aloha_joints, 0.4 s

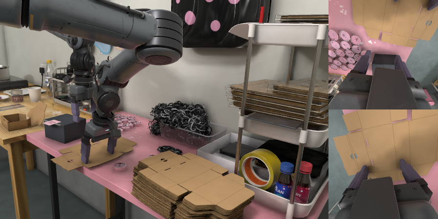R joints 78 26 -109 99 -54 -10 70, 422 -44 16, 0 24 -97, 100 -1 0, 93. L joints 96 23 -115 96 -67 3 73, 483 112 101, 1 0 -100, -100 0 -1, 70. Torso joints 464. Base. Camera -92 -762 415, 74 62 -27, 65 -76 3
[1.667, 0.396, -1.999, 1.672, -1.168, 0.047, 1.266, 0.74, 1.370, 0.449, -1.903, 1.736, -0.943, -0.170, 1.228, 0.99, 0.464, 0.000, 0.000, 0.000]

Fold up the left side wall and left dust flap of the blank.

[1.604, 0.362, -2.046, 1.609, -1.108, 0.013, 1.189, 0.74, 1.359, 0.448, -1.910, 1.736, -0.934, -0.179, 1.223, 1.00, 0.463, 0.000, 0.000, 0.000]
